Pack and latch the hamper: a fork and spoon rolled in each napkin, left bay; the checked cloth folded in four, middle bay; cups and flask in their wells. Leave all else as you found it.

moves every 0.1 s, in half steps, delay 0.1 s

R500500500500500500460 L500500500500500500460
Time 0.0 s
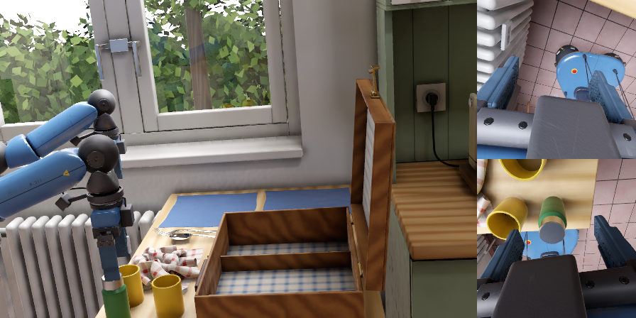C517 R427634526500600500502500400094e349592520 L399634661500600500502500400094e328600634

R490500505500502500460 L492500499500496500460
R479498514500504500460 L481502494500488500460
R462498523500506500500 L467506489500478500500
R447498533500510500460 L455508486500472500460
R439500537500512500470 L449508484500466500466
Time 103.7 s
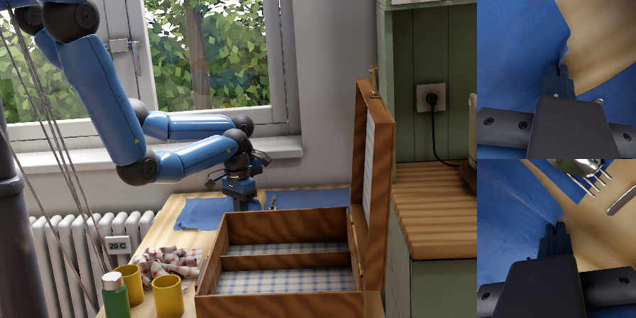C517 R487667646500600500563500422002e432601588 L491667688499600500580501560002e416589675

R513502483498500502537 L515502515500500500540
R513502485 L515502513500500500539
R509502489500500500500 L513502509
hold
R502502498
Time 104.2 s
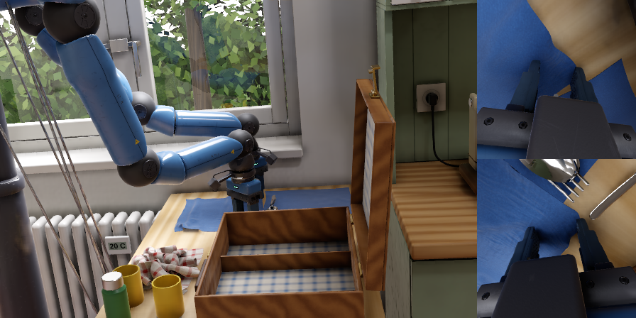C517 R490667642499600500563500422051e433601587 L496667692500600500580500560049e421585677

hold
hold
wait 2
R500482500500500500490 L498484498500502500500
R500462502500498500490 L494466499500506500500
R502456506500492500474 L484458497500518500500
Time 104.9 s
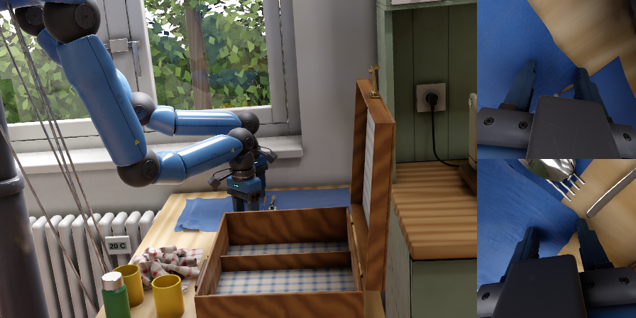C517 R490664642500600500563500422051e432601587 L495664691500600500581500559052e420585677

R503462510500486500500 L472458498500528500500
R505474512500486500500 L460468499500532500500
R507484511500486500500 L454480502500534500500
R509488511500484500500 L452488504500536500500
R511492509500484500500 L454490504500534502500
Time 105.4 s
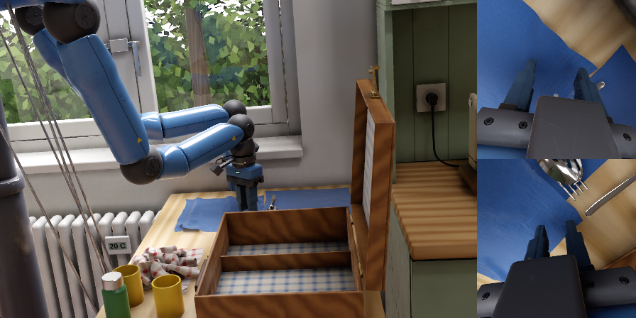C517 R492656644500600500572500431025e434600589 L486656692500600500594500535052e409593675

R511496509500484500500 L454492504500534502500
R511496509500486500500 L454494504500534500500
R509494511500486500500 L452496502500534500500
R509496509500486500500 L452496502500534500500
R509498511500486500500 L454496504500534500500
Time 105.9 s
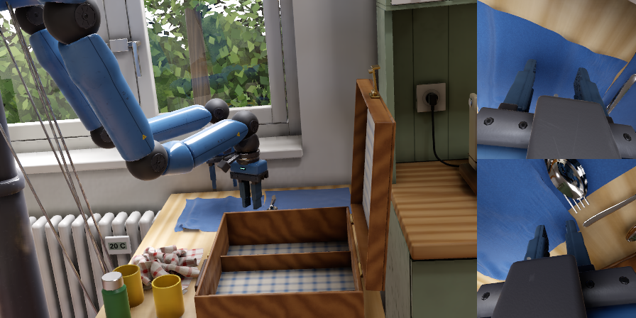C517 R495655647500600500581500442025e437599592 L473654692500600500600500503052e397598673

R511498511500486500500 L458498505500536502500
R509498513500486500500 L460500503500536502500
R511500513500486500500 L460500503500534500500
R511500515500484500500 L460500505500534500500
R509498517502484500500 L462500505500534502500
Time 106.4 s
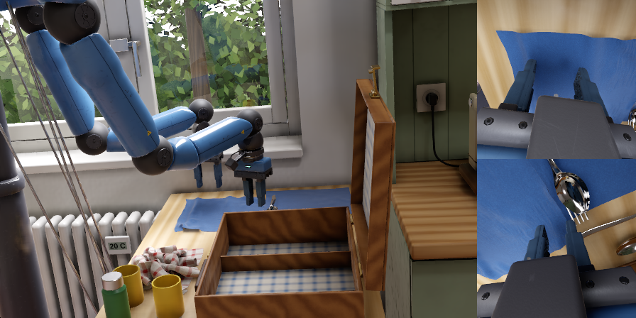C517 R498655650499600499589500454025e440597595 L462653694500600500595500469052e386602672

R510498519502486500500 L462500503500534502500
R512498519500486500500 L464500505500534500500
R510500519500486500500 L464500505500534500500
R512500521500486498500 L464500505500534500500
R512500519500486500500 L466500505500534500500
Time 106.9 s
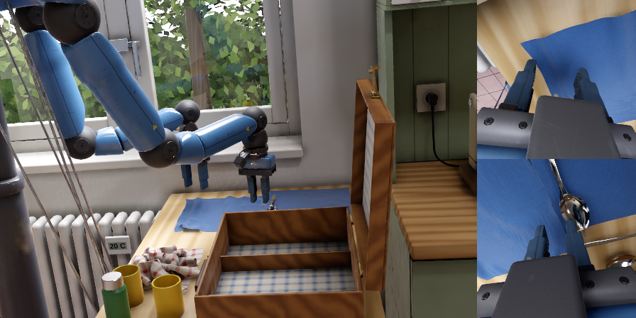C517 R501655656499600500594501467025e444594599 L452653695500600500580500440052e377604670

R510498519500488500500 L466500503500534500500
R510500519500488500500 L466500503500534500500
R512500519500488500500 L468500505500534500500
R511498517500490500500 L468500505500534502500
R509498515500492500500 L470500504500534502500
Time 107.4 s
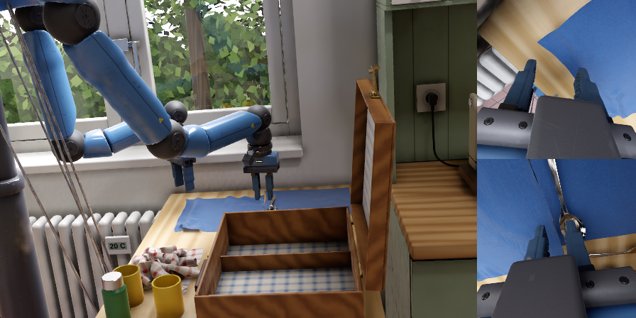C517 R504655661499600500598500478025e448590604 L443653696500600500556500417052e369604667

R509500513500492500500 L470500504500534500500
R509500513502492500500 L472500504500534500500
R507502511502494500500 L472500502500534500500
R507506509500494500500 L474500502500534500500
R509508509500494498500 L476502504500536500500
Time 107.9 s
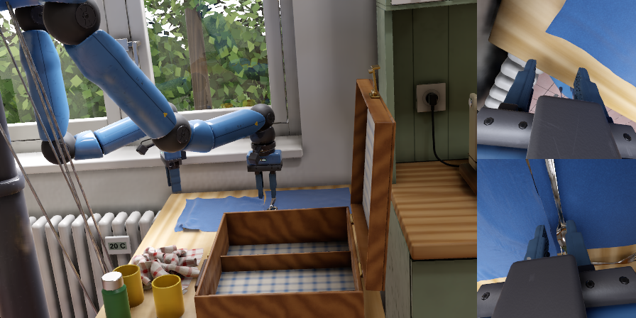C517 R506655665499600500599501485025e451587607 L435654698500600500527500404052e363604665

R509508509500496498500 L476504504500536500500
R507510509500496500500 L476504504500534500500
R507510509 L478504504500532500500
R504508506500498500500 L484502501502526500500
R502504504 L490500501502516500500
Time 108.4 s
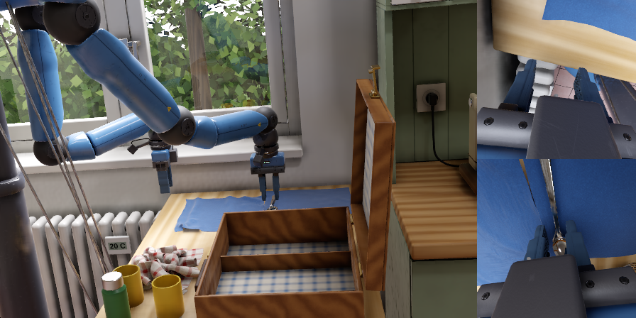C517 R508658667500600500599500489025e454584611 L429655699500600500495500400052e359604662

L494500500500508500500
hold
R500500500
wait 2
R500506500
R500514500
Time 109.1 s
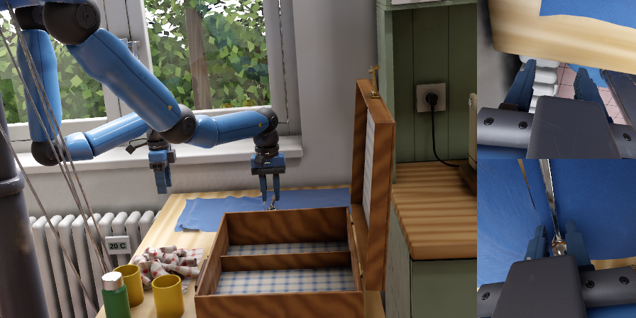C517 R508659667500600500599500489025e454583611 L428655699500600500489500401052e357604661

R498522500
R498528500
R498524500
R500514500
R500506500
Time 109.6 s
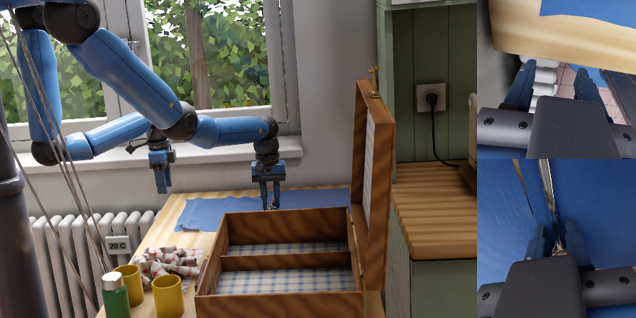C517 R508665667500600500599500489025e455582613 L428655699500600500489500401052e357604661

hold
hold
R500500500500498500474
hold
hold
hold
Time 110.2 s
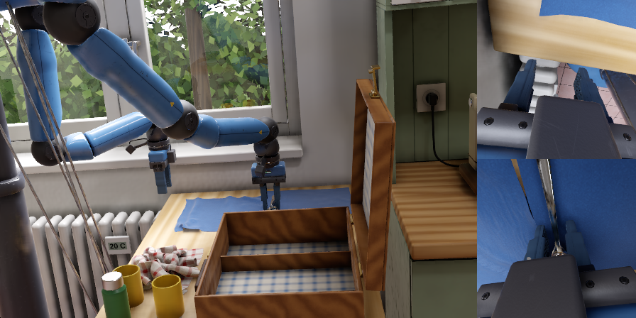C517 R508665668500600500600500490022e456581613 L428655699500600500489500401052e357604661

hold
hold
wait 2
R496484500500502500500
R490468501
R468462501
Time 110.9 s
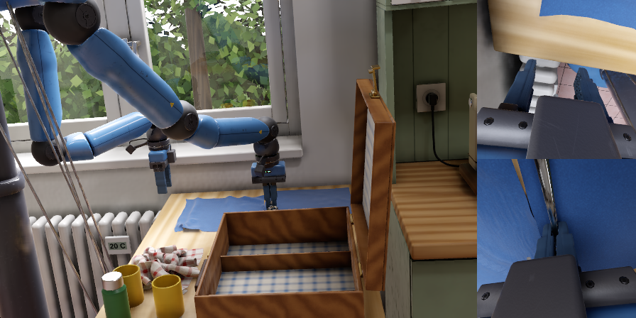C517 R508664668500600500599500489007e455582612 L428655699500600500489500401052e357604661

R444466501
R430478502
R424490502
R422496503
R422498503
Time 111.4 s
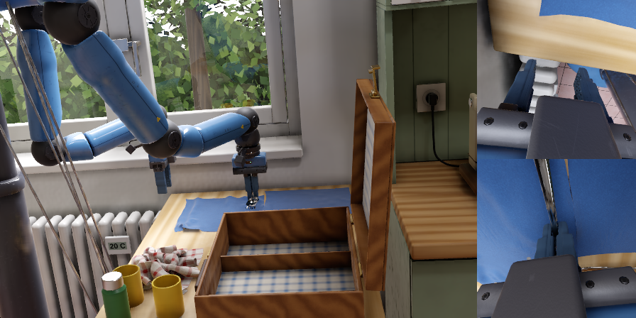C517 R493657668500600500599500489007e443591606 L428655699500600500489500401052e357604661

R422500503
R422502503
R422504503
R422508503
R428518504
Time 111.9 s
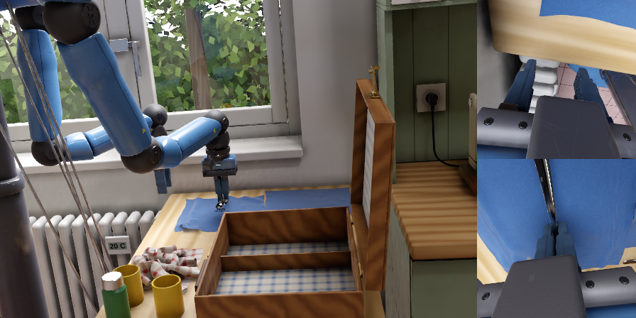C517 R472657669500600500599500489007e431597600 L428655699500600500489500401052e357604661

R438528503
R460532503
R482530500
R496516500
hold
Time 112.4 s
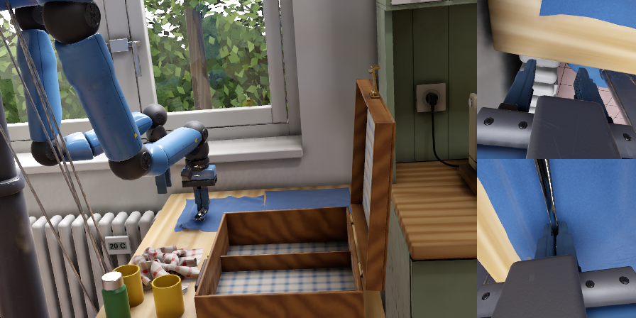C517 R458665670500600500599500489007e426599597 L428655699500600500489500401052e357604661

hold
hold
hold
R500500500500500500519
hold
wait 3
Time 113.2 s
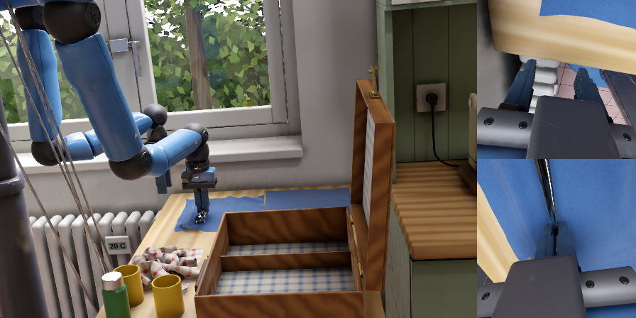C517 R458665670500600500599500489007e426599597 L428655699500600500489500401052e357604661

hold
hold
hold
R500478500
R498458498 L500500500
R493456489500510500500
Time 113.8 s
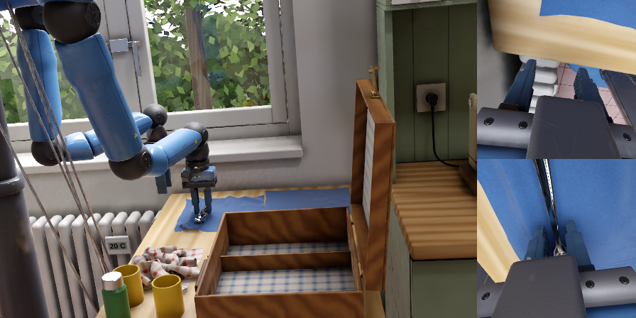C517 R458663670500600500599500489026e426599597 L428655699500600500489500401052e357604661

R486464479500520500500 L502502500
R482478475500528500500
R482490477500530500500
R489498487500520500500
R496500496
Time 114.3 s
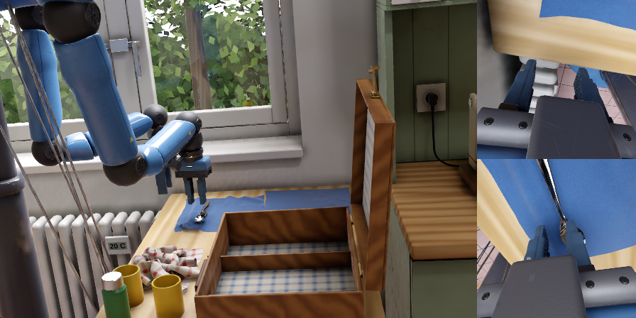C517 R455655665500600500596500471026e423601591 L428655699500600500489500401052e358604662

hold
hold
R491500491500514500522 L500500500500500502496
R484498481500530500500 L502498498
R480498478500534500500 L502498498
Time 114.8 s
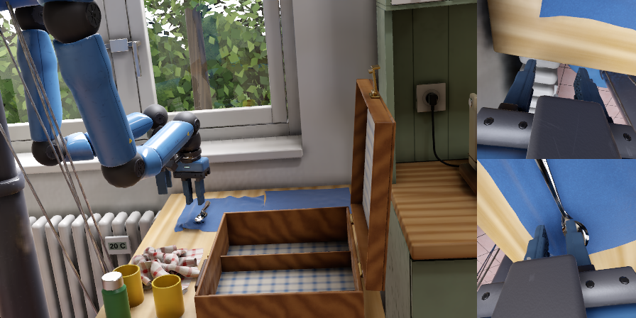C517 R453655664500600500593500464026e422602590 L428655699499600500489500401052e358604662

R480498480500534500500 L502500498
R480498480500534500500 L502500500
R482500481500534500500 L502500500
R485500483500534500500 L502500500
R487500485500534500500 L504500500
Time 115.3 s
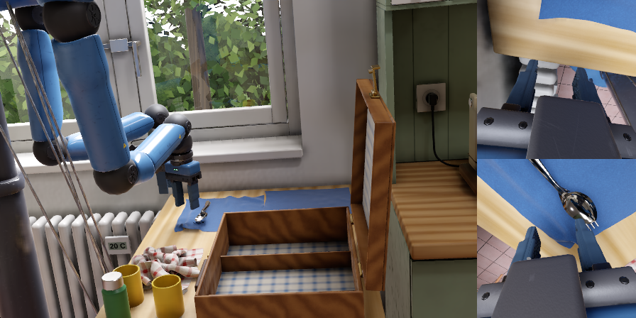C517 R448655658500600500576500435048e419603584 L429655699499600500489500401048e358604662

R487500487500534502500 L506502500
R487500489500534502500 L508502499
R489502487500534500500 L512502499
R489504487500534500500 L514502499
R489502491500534500500 L516502499
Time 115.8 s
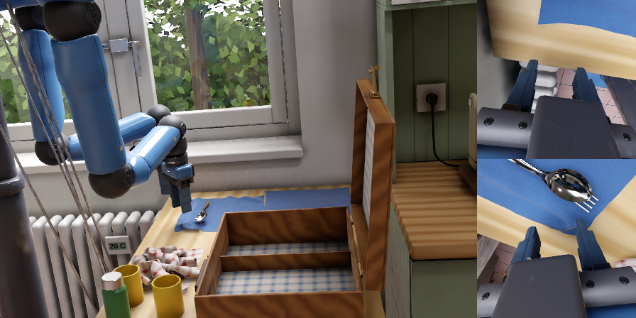C517 R445655654500600500551500414048e417604579 L431656698499600500489500401048e360604663

R489502491500534500500 L518504499
R489506489500534500500 L520506498
R491508491500536500500 L520506498
R491508493500536500500 L522508498
R491510493500534500500 L526512498
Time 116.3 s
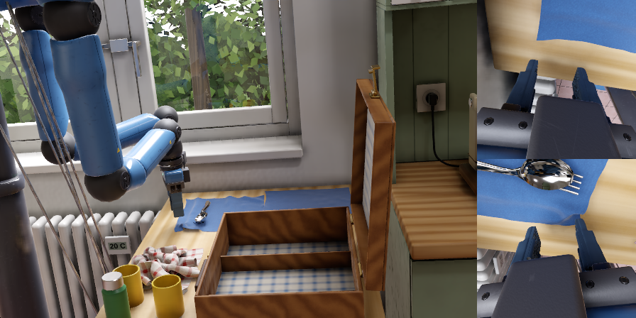C517 R442657652500600500520500402048e416604576 L436657698499600500489500401048e364604665

R491518493500532500500 L530520498
R493528493500530500500 L530526498
R496534494500522500500 L524530498
R498534498500512500500 L514530499
R498520500 L506520500
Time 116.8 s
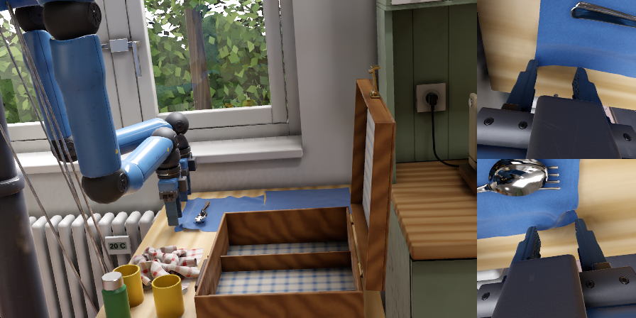C517 R440663650501600500492500400048e415604574 L443663697499600500489500401048e369604667

R500506500
L500500500500500498500
hold
hold
R502500504
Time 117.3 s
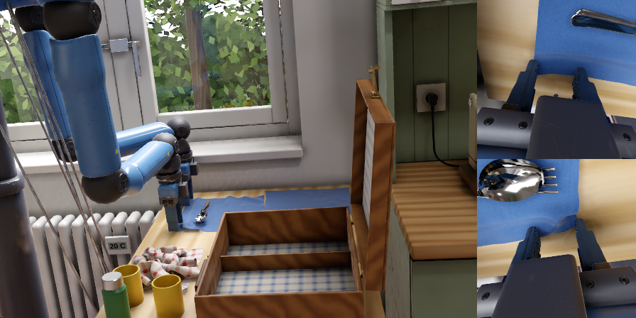C517 R440666650501600500490500401048e415604574 L444666697500600500489500401048e370604668

R504500506 L502500500
R502500504
hold
hold
hold
R500502500 L500502498
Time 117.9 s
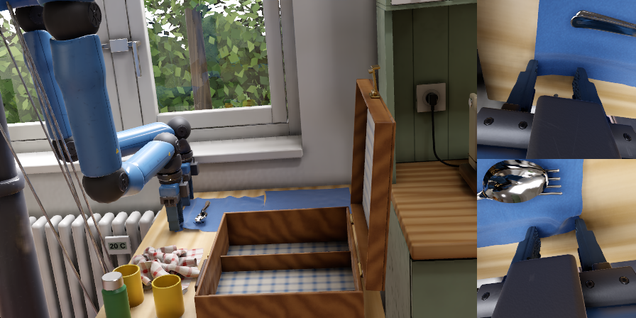C517 R440666651501600500490500401048e415604575 L444666697500600500489500401048e370604668

R500506500 L500506500
R500506500 L500506500
R500506500 L500504500
R500508500 L500506500
hold
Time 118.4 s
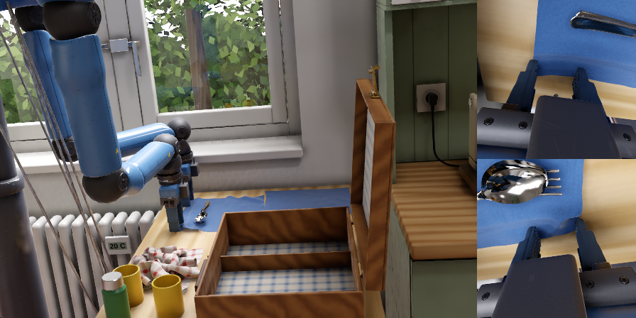C517 R440667651501600500490500401047e415604575 L444667697500600500489500401048e370604668

hold
R500506500500500502497 L500506500500500500497
hold
hold
R500504500500500500508 L500504500500500502508
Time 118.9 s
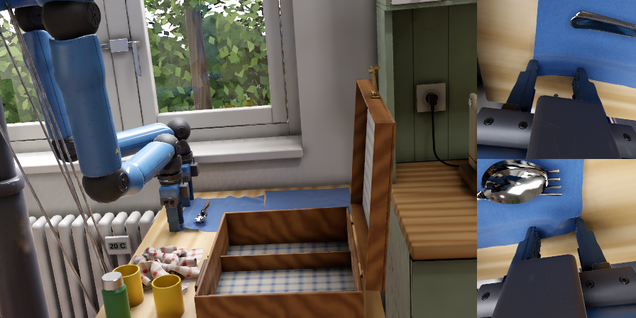C517 R440667651500600500490500401047e415604575 L444667697500600500489500401048e370604668

hold
R500506500500500500497 L500504500500500500497
hold
hold
R500506498500500502508 L500506500500500502497
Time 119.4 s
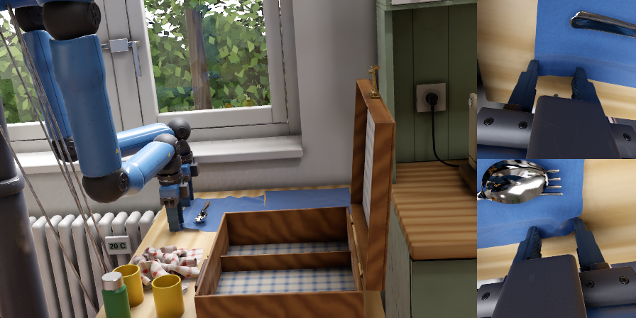C517 R440667651501600500490500401045e415604575 L444667697500600500489500401043e370604668

hold
R500506500500500500497 L500504502500500500497
hold
L498506502500500500497
hold
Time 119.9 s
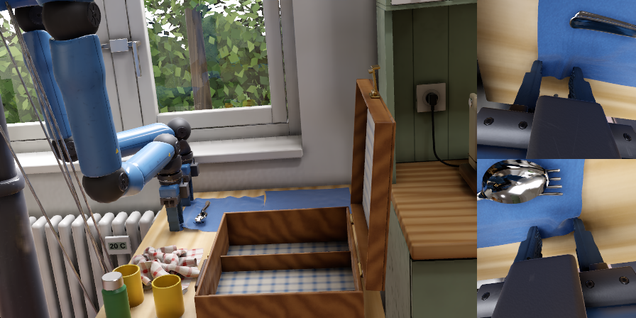C517 R440667651501600500490500401043e415604575 L444667697500600500489500401038e370604668

L500504500500498502497
R500506498500500500497
L500506502500500500497
R500504498500500502497
L498504500500500500497
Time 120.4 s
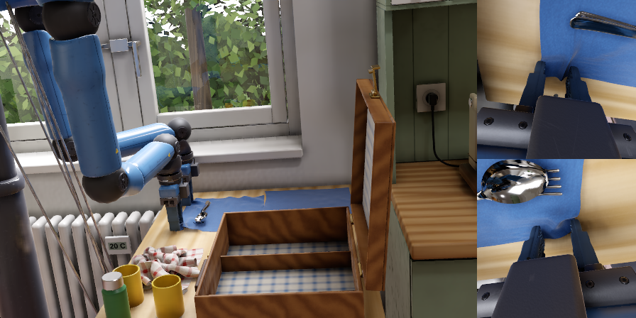C517 R440667651501600500490500401037e415604575 L444667697500600500490500401030e370604668

R500506500500500500497
L500506500500500500497
R500506500500500500497
L498506502500500502497
R500506500500500500497
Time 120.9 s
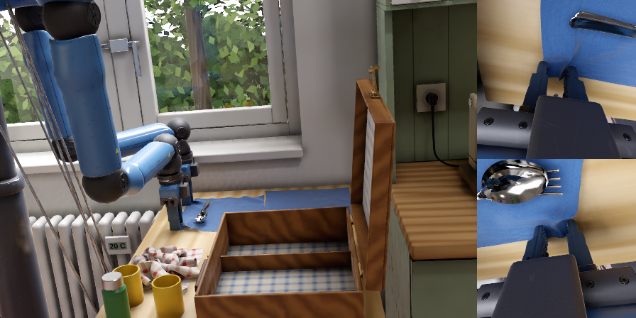C517 R440667651501600500490500401029e415604575 L444667697500600500489500401024e370604668

L500506502500500500497
R500506498500500502497
L498506502500500500497
R500506500500500500497
L500506500500500502497
